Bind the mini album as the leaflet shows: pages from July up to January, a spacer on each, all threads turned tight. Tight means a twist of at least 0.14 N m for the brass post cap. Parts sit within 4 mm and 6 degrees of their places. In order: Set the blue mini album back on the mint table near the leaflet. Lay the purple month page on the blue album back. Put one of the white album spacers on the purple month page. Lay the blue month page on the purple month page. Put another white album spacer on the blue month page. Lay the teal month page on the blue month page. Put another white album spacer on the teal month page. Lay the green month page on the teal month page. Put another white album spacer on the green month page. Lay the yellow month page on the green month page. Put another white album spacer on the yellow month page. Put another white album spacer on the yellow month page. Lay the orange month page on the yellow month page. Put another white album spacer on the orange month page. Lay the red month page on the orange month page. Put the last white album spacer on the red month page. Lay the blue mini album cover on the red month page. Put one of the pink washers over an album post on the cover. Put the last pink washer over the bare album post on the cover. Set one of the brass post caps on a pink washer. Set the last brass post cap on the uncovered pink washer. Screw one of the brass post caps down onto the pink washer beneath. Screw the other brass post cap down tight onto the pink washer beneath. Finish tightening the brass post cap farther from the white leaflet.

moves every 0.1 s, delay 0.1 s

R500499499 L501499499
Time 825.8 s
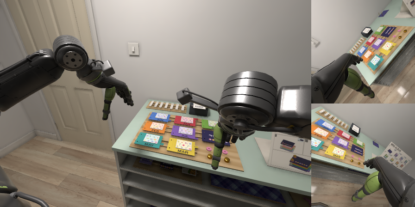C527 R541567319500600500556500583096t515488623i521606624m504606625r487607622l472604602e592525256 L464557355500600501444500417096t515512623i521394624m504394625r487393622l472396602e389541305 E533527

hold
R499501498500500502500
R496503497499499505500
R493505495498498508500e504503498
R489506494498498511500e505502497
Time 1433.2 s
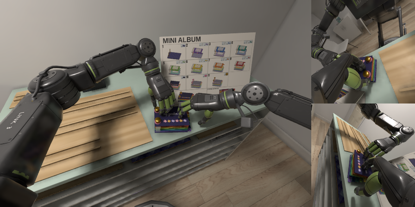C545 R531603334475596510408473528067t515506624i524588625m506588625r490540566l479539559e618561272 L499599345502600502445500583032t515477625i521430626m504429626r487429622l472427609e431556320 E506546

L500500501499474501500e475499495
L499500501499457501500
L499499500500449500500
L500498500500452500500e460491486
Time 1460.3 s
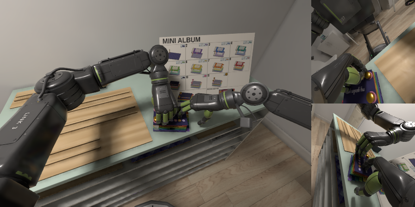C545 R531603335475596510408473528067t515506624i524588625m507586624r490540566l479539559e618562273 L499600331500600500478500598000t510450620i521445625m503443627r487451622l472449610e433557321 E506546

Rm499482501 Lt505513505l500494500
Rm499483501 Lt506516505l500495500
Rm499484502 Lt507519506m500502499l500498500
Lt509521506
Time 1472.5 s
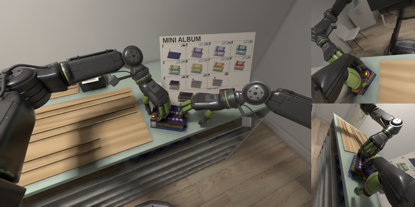C545 R532602334475596510408473528067t515506624i523588625m506588625r490540566l479539559e618561272 L495600336498600498418499558028t515474624i521432625m504432625r487431622l472429610e414552316 E506546

L499500502
L498500503
L497500503
Rm500492502
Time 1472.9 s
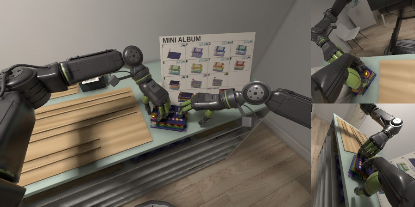C545 R532602334475596510408473528067t515506624i523588625m506588625r490540566l479539559e618561272 L495600336498600498418499558029t515475624i521431626m504432625r487431622l472429610e414552316 E506546

hold
hold
L500500501t500495500i500506499m500504500r500505500l500505499
L501499501
Li500506500m500504500r500505500l500505500
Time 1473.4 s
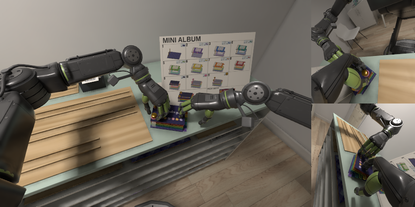C545 R532602334475596510408473528067t515506624i523588625m506588625r490540566l479539559e618561272 L494600337498600498418499558025t515473624i521434625m504433625r487433622l472431609e414552316 E506546

Lt500496500i500499500m500504500r500505500l500505500
L499500501500501500500t500497500m500504500r500505500l500505500
L499500501500503500500t500496500m500504500r500505500l500505500
L500500500500507500500t500501500m500504500r500505500l500505500e505496502
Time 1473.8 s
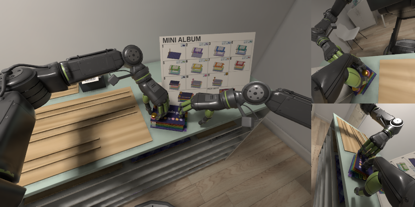C545 R532602334475596510408473528067t515506624i523588625m506588625r490540566l479539559e618561272 L494600337498600498419499559018t515469624i521434625m504438625r487439622l472437609e414552317 E506546

L500500500500511499500t500499500m500499500r500501500l500501500
L500501501500515499500t501486496i499507499m500502499
Rm499492503 L500501501500518500500t502474490i499513496m500505497r500499500
L500500501500519500500t502475490i499513496m500507497
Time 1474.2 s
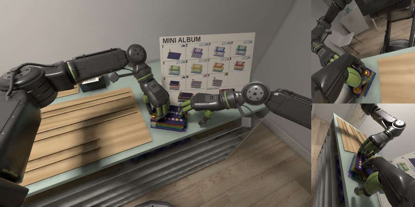C545 R532603334475596510408473528067t515506624i523588625m507588625r490540566l479539559e618561272 L494600337498600499431500573015t516467624i521435625m504439625r487441622l472440609e418552318 E506546

L501500500500519500500t502476490i500514495
L501500499500519500500t502473488i500516494m501507497
L501500499500518500500t501470486i499519493m501508497
L500500499500514500500t501466483i499520492m501508496e512497502
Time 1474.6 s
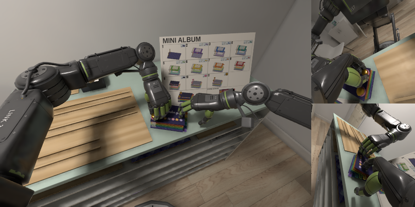C545 R532603334475596510408473528067t515506624i523588625m506588625r490540566l479539559e618561272 L495600337498600499454499589012t519465624i522435625m503441624r487441622l472439609e426553320 E506546

L500500499500509500500t500465482i499521492
L499500499500507500500t499465482
L499500499500507500500t498466482
L500500499500507501500
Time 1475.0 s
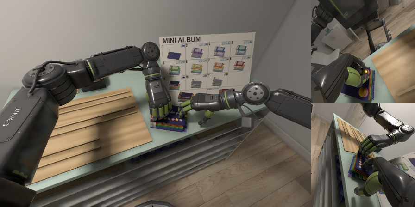C545 R532603334475596510408473528067t515506624i523588625m506588625r490540566l479539559e618561272 L495600337498600500467499594011t520464623i522435625m503442624r487441622l472439609e430552320 E506546

L500500499499507501500
L499500499499507500500
L499500498500507500500t496467483i498523491
L499500498500507500500
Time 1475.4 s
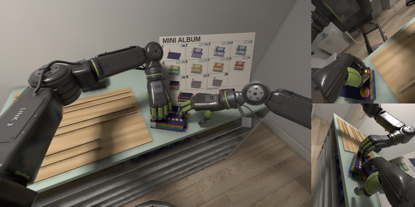C545 R532603334475596510408473528067t515506624i523588625m506588625r490540566l479539559e618561272 L495601337498600500476500597010t521464623i522435625m503442623r487441622l472439609e433552321 E506546

L499500499500506500500t494467483
L499500499500506501500
L499500498500507501500
hold
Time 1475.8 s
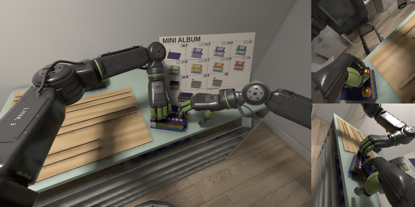C545 R532603334475596510408473528067t515506624i523588625m506588625r490540566l479539559e618561272 L495601337497600500485499599010t521464623i522435625m503442623r487441622l472439609e435552321 E506546

Rm499491503 L499500501500498500500t493468483
hold
L499500500
hold
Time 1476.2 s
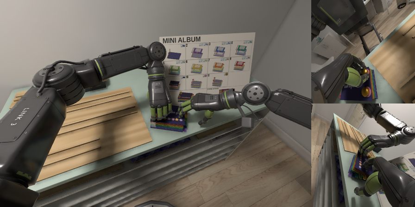C545 R532603334475596510408473528067t515506624i523588625m506588625r490540566l479539559e618561272 L495600337498600501484499599010t520463623i523435625m503442623r487441622l472439609e435552321 E506546

Lt493468483m502508497
Lt496482493i498513496m501504499
L500500499t500498500i500501500m500501500
L500500498t500502500i500498500m500498500r500498500l500498500
